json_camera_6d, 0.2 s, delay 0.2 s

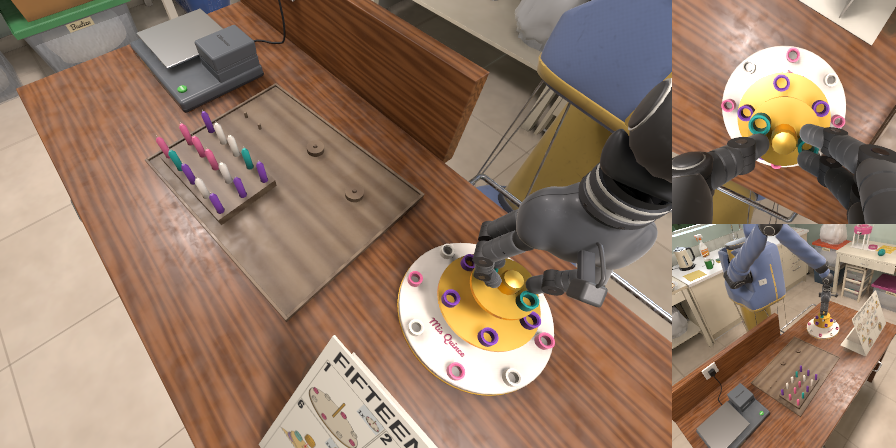R 240 67 442, 1 49 87, -92 -34 20, 31, tips 0 -27 177, 15 26 178, -15 26 178. Camera 594, 0 -50 -86
{"arm": {"position": [0.240, 0.067, 0.442], "rotation": [-0.399, 0.800, -0.448, -0.917, -0.344, 0.203], "gripper": 0.031, "thumb": [0.000, -0.027, 0.177], "index": [0.015, 0.026, 0.178], "middle": [-0.015, 0.026, 0.178]}}

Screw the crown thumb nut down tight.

{"arm": {"position": [0.241, 0.066, 0.442], "rotation": [0.399, 0.795, -0.457, -0.917, 0.352, -0.189], "gripper": 0.021, "thumb": [0.000, -0.022, 0.177], "index": [0.015, 0.022, 0.178], "middle": [-0.015, 0.022, 0.178]}}
